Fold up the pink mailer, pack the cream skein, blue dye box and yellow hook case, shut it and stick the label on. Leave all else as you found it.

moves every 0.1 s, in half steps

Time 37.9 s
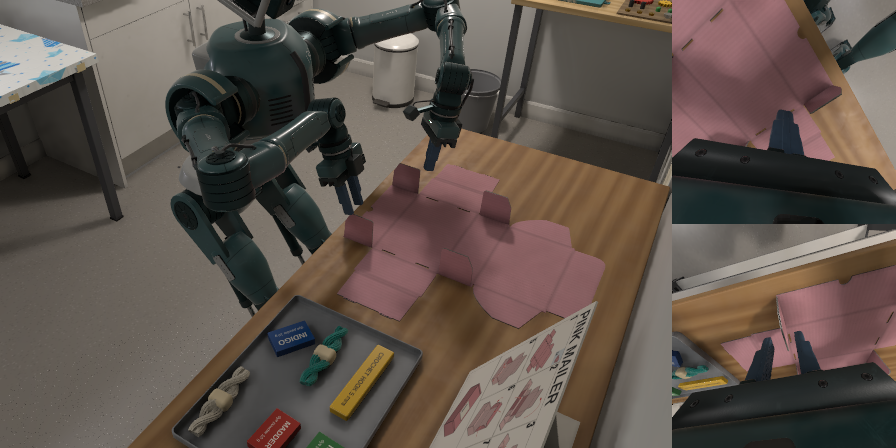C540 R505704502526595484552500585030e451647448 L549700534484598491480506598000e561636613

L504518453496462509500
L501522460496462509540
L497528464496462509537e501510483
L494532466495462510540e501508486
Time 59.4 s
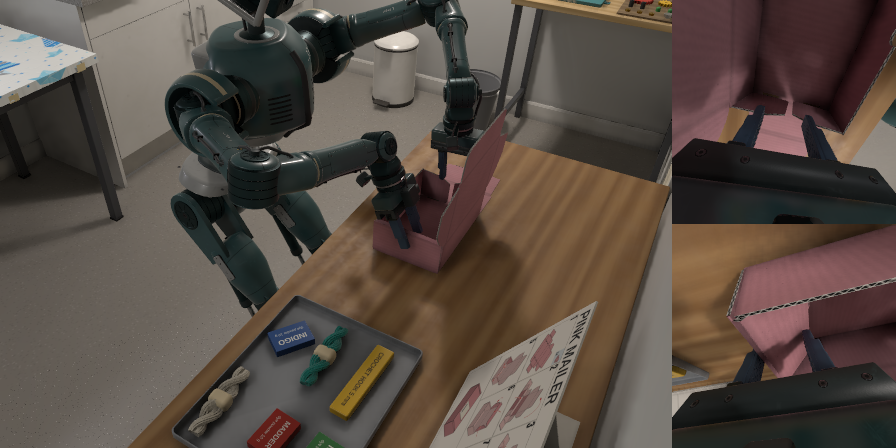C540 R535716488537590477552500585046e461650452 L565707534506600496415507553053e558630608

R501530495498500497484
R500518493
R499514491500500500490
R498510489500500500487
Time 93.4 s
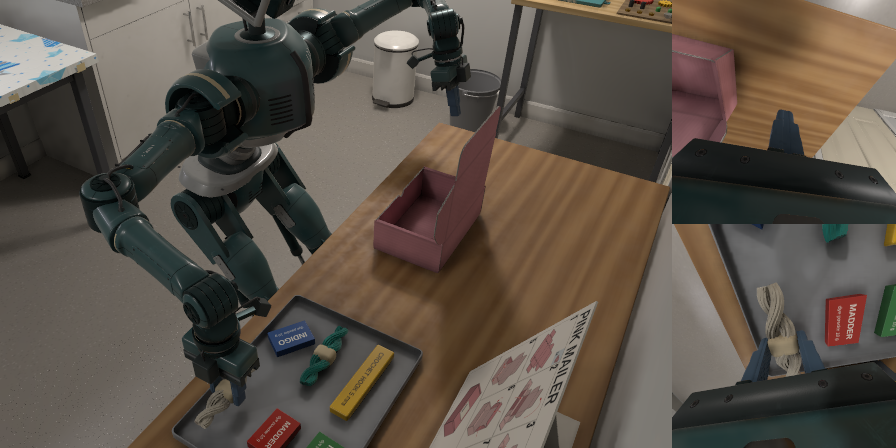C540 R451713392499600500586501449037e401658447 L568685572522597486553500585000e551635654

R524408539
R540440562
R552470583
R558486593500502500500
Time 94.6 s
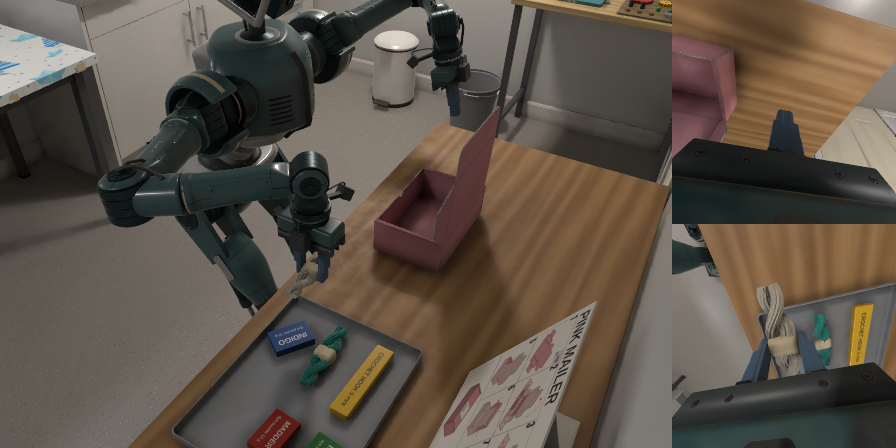C540 R486698447499600499586501448037e411653445 L568685572522597486553500585000e551635654

R559494595
R561496594
R565498592e583478499
R567502588
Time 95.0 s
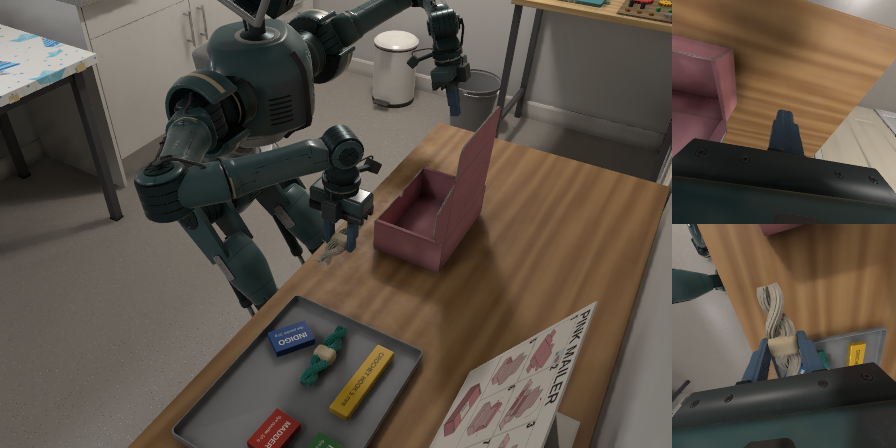C540 R499698467499600500586501448037e427649443 L568685572522597486553500585000e551635654

R571502588
R572504585502502499500
R572504585
R572506585
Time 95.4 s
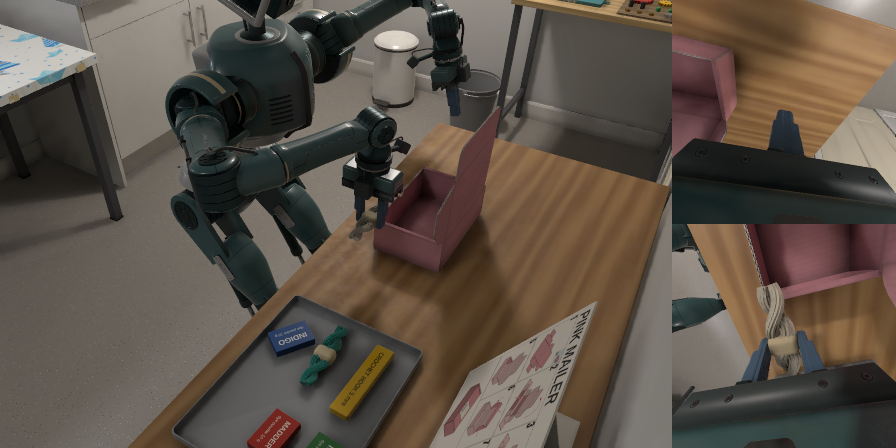C540 R514699485499600500585501448037e448647447 L568685572522597486553500585000e551635654

R573506587
R573504587e597488549
R572504585
R571504583
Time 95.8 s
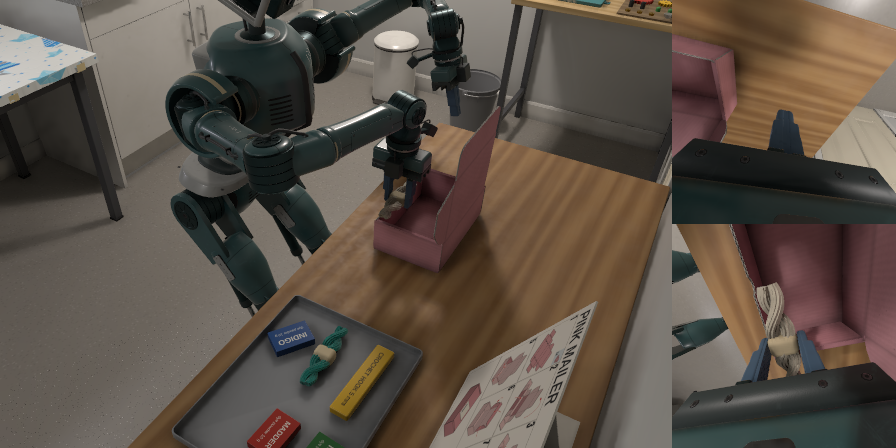C540 R530700503499600500585501448037e469645457 L568685572522597486553500585000e551635654

R572506585
R572506585
R567504581
R542502550
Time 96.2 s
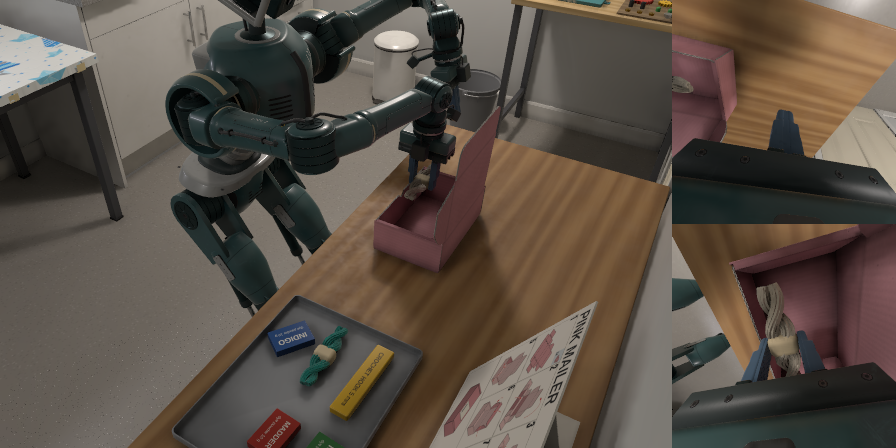C540 R545701520499600500585501448037e486646472 L568685572522597486553500585000e551635654

R516500516
hold
hold
R500500500
hold
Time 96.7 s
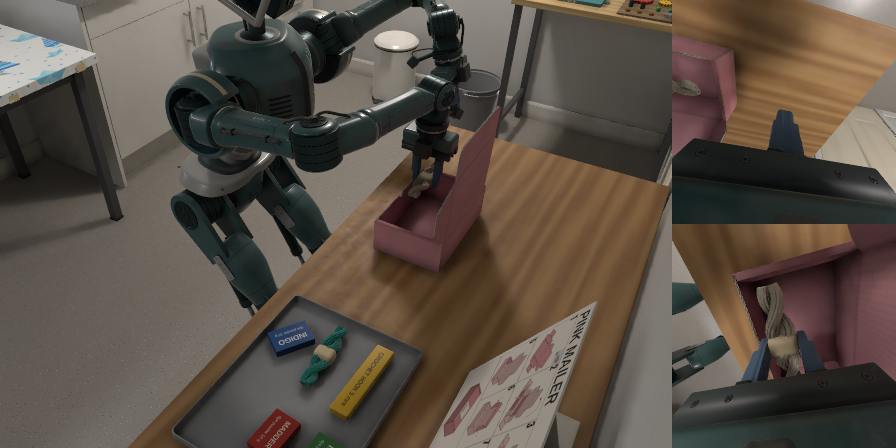C540 R545701521500600500585500448037e487646474 L568685572522597486553500585000e551635654

R498522501
R498562501
R498592501
R498598501500502500500
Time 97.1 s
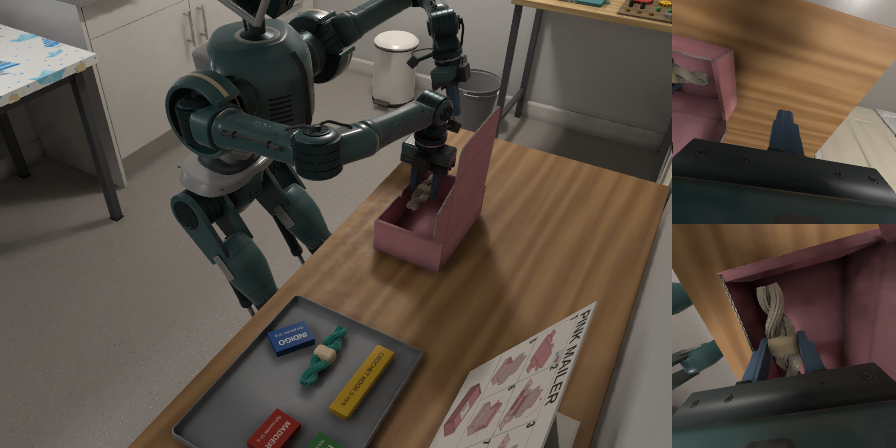C540 R545712521499600500585501448037e488651474 L568685572522597486553500585000e551635654

R498580501
R500554500
R500530500500500500510
R500512500500500500508
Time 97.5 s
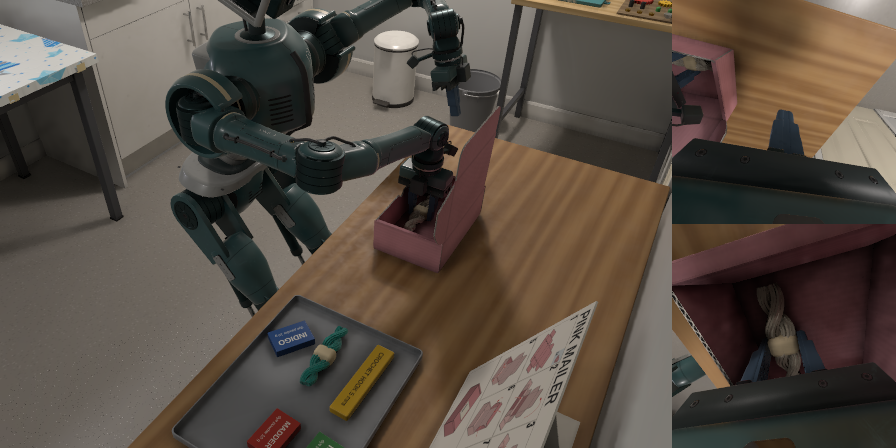C540 R545724521499600500585501447037e489658474 L568685572522597486553500585000e551635654

hold
hold
hold
hold
R500454500
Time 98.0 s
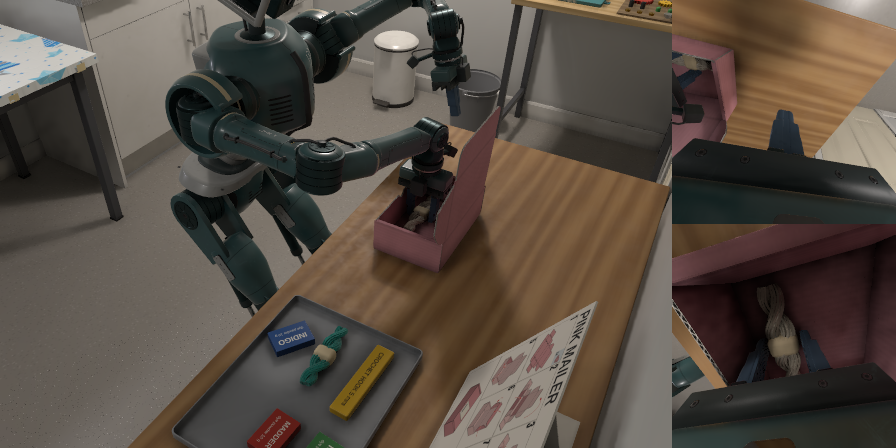C540 R545725521499600500585501447045e488658474 L568685572522597486553500585000e551635654

R499408498
R491388489500498500500
R477400474498494501514e477442481
R457428449496486500500
